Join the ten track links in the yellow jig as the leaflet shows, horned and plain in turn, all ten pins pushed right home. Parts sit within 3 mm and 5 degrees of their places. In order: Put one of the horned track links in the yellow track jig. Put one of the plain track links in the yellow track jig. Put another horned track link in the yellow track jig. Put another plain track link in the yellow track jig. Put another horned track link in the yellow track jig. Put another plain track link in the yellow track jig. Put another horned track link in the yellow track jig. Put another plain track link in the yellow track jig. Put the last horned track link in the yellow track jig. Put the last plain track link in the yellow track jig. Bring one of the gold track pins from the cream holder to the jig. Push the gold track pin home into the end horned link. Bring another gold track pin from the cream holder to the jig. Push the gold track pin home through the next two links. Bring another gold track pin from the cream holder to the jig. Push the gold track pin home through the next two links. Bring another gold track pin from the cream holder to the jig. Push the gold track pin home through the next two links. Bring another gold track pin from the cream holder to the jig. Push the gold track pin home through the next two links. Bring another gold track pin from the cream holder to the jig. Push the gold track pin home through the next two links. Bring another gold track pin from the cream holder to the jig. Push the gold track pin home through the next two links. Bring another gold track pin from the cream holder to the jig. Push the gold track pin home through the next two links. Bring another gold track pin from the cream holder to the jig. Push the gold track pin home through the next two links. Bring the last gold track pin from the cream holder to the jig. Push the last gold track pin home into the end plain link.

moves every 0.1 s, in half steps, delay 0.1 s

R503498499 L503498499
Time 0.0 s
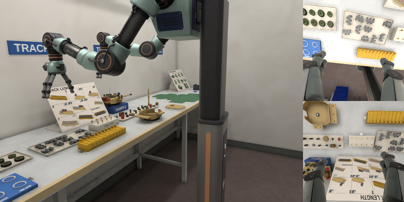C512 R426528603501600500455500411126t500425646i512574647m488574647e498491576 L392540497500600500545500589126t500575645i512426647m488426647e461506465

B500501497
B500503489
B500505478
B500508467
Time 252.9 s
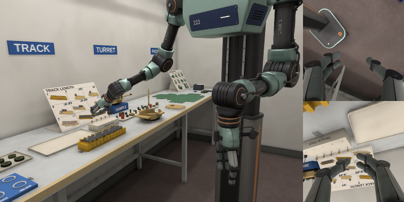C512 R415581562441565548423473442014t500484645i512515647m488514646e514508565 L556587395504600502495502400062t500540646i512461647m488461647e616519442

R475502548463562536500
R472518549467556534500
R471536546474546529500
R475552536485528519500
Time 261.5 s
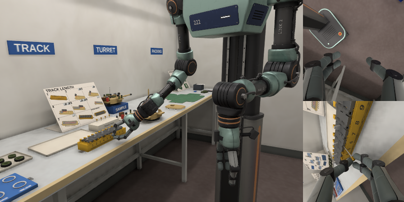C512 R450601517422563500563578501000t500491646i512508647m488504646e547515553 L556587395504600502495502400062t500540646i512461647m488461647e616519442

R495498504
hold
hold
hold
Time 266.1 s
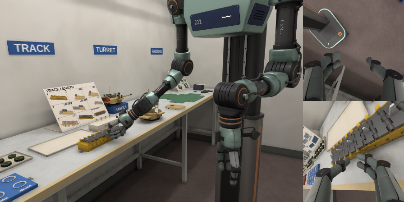C512 R444599518423563500553564555014t500484646i512515646m488515647e542515554 L556587395503600502495502400062t500540646i512461647m488461647e616519442

R497494501i500499501
R510484494
R510450499495504501500
R505418507487516499500
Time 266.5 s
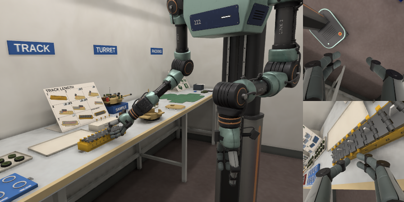C512 R445597518422563500553564556014t500484646i512515647m488515647e545514556 L555587395504600502495502400062t500540646i512461647m488461647e616519442

R493420524470534499500
R484446539454552499500
R478470547446560501500
R474486550445564503500
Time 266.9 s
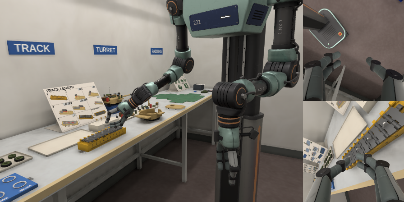C512 R443583524424564506564574521014t500484646i512514647m488515646e543511565 L556587395503600502495502400062t500540646i512461647m488461647e616519442

R476496551447564504500
R477496549448564507500
R478496547448564510500
R477494549447566511500
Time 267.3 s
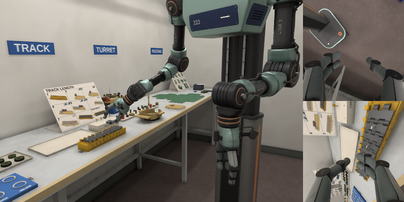C512 R437582535427566517554572457014t500484646i512514647m488515646e537509569 L556587395504600502495502400062t500540646i512461647m488461647e616519442

R477496549449566512500
R477496549451566513500
R477496549452566516500
R477496549452566519500
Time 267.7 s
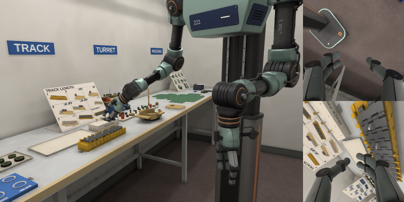C512 R432582544430566526523555420014t500484646i512514647m488515646e530507571 L556587395504600502495502400062t500540646i512461647m488461647e616519442

R478496550453566521500
R478496547454566524500
R478496547453566526500
R477496549455564527500
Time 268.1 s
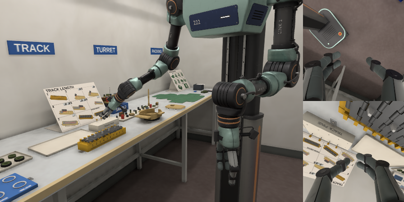C512 R427581555434566536474525407014t500484646i512514647m488515647e524506572 L556587395504600502495502400062t500540646i512461647m488461647e616519442

R476496551456566528500
R478494547458566529500
R478494547458566533500
R477496549459564534500
